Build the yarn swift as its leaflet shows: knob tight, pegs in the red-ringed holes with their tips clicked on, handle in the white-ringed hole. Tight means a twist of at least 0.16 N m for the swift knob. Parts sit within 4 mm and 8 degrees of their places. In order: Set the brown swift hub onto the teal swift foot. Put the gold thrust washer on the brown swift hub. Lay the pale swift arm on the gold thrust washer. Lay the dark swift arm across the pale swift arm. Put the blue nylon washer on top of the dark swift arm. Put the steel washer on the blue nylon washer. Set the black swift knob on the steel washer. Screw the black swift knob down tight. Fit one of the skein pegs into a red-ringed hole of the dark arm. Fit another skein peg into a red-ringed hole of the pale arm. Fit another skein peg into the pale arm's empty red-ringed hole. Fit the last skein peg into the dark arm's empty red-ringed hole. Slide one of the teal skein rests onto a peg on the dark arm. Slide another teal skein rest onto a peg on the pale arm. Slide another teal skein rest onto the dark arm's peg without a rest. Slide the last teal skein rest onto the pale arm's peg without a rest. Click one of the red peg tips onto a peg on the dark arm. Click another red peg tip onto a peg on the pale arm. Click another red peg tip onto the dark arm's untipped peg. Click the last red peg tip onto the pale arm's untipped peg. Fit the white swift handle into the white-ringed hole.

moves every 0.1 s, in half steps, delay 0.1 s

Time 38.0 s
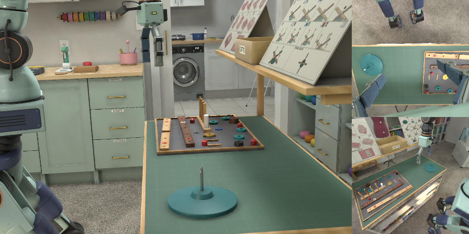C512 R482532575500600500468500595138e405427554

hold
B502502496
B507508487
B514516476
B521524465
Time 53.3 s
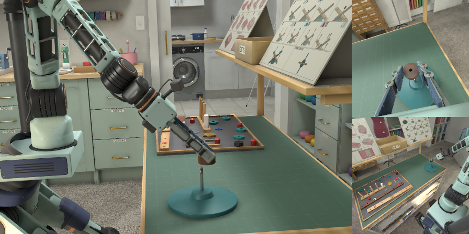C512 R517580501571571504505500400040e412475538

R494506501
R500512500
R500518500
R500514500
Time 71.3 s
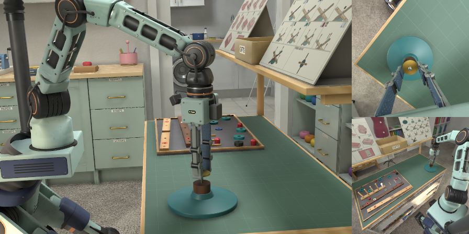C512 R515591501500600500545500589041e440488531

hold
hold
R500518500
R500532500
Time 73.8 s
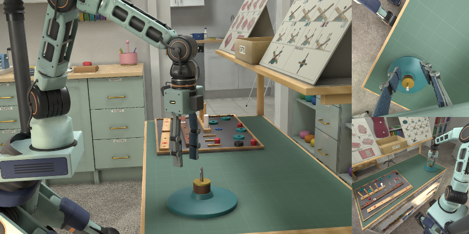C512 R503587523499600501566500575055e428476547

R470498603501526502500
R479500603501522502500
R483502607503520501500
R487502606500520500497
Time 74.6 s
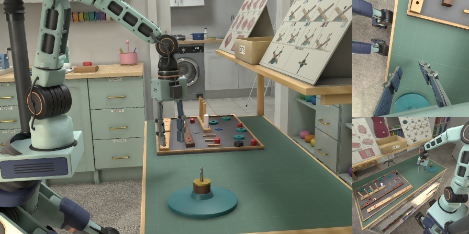C512 R494587565500600500586500551052e421470565

R496504607500518500500
R494506606500518500497e513502512
R494508606502518499500
R494508602502518499500
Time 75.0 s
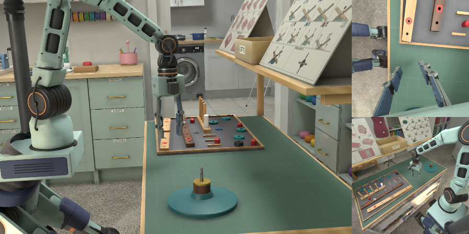C512 R493589591499600500593501538050e424470570

R492508607500518500500
R491510606500518500500
R490512604502520499500
R490516604502520499500
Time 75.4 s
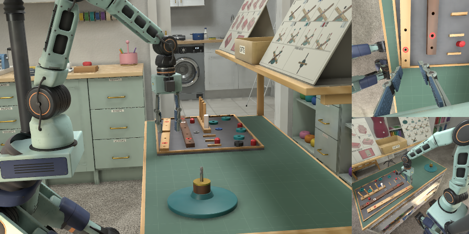C512 R491590611499600499596501527049e429471574

R490520604503520501500
R489524602503520501500e549524534
R489528602502518499500e550528540
R493532596502518499500e546528546
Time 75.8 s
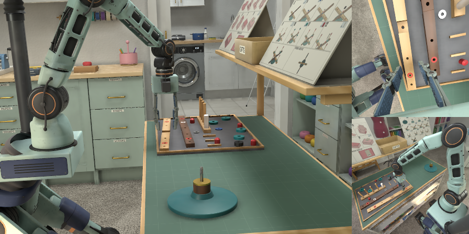C512 R488594634499600499599501512049e438476581

R494530577502516499500e535526543
R495522552502510499500
R498510526
hold
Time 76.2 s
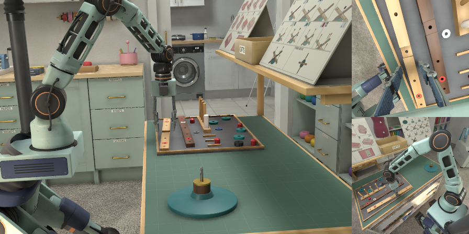C512 R486600650499600499600501501049e446481590

hold
hold
R502510499
R502520499
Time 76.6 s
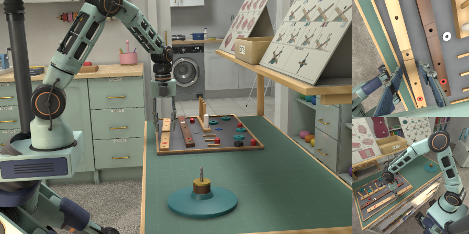C512 R486601651499600500600501501049e446481590

R502522499
R500516500
hold
hold
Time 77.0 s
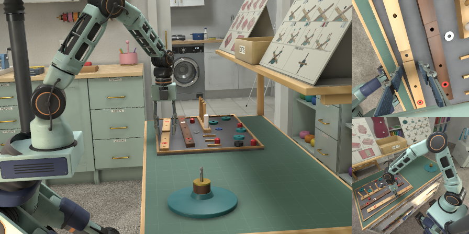C512 R487605651499600500600501501049e448483591

R500500500
R500500500500500500469
hold
hold
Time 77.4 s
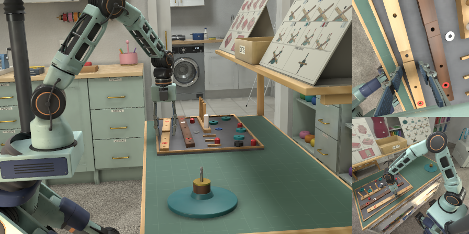C512 R486605651500600500600500501043e448483591

hold
hold
hold
hold
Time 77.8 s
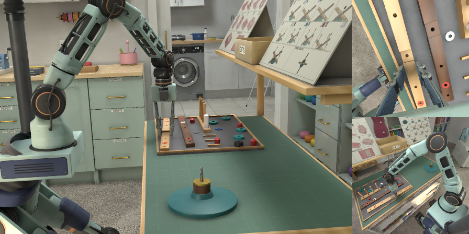C512 R486605651499600500600501501031e448483591

hold
R501482493500502500500
R502464481500504500500
R502450452500508500500
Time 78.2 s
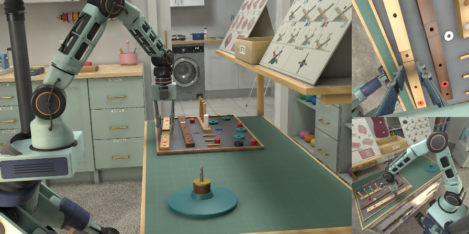C512 R487603651500600501600500500031e448482591

R505448426500514500500
R505452410500518500500
R505464401498520501500
R506474398498520501500
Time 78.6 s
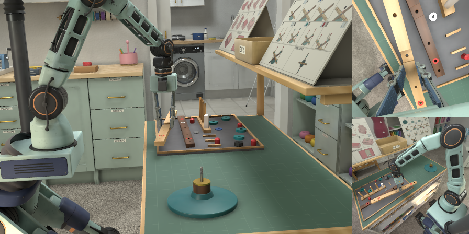C512 R488592634500600501599500489031e437475583

R507480395498520501500
R509482394498522501500e463486472
R510486396496522502500
R512488391496524502500
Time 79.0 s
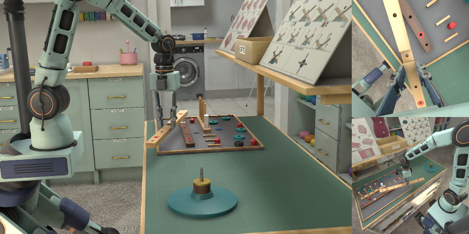C512 R490588611499600500596501473031e427471576

R512488395496524502500
R513490394496526500500
R513492397494526501500
R512492395495526503500
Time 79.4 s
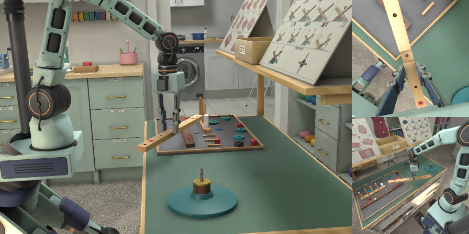C512 R493586588498600498590501456031e422469573

R513490394496526502500
R515492393498526501500
R514492396498526501500
R514490396497526499500
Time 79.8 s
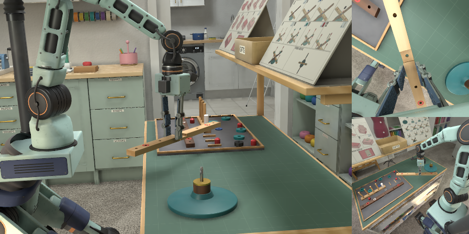C512 R497584563496600497577502437031e424470567

R514488396499526498500
R513488394499528498500
R514490396501528497500e517510462
R514490396501526497500
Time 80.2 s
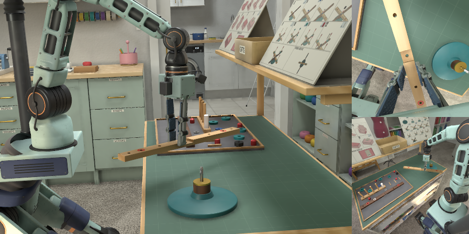C512 R500582540496600499563501422031e427472561

R514490396501524497500
R516492395501526497500
R514494396500526496500
R515496393500526496500
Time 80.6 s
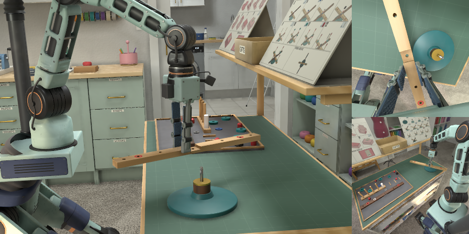C512 R504580517498600500546501411031e433476552

R516496400500524496500
R515500418499520498500
R508502444499514498500
R504500473499508498500
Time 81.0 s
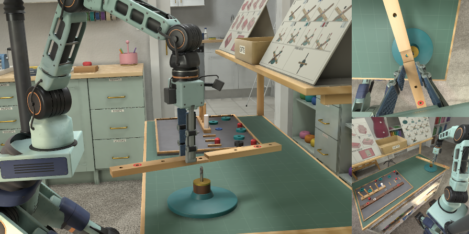C512 R507580501499600501533502406031e437480545

hold
R500498500
hold
R500500500
R500502500
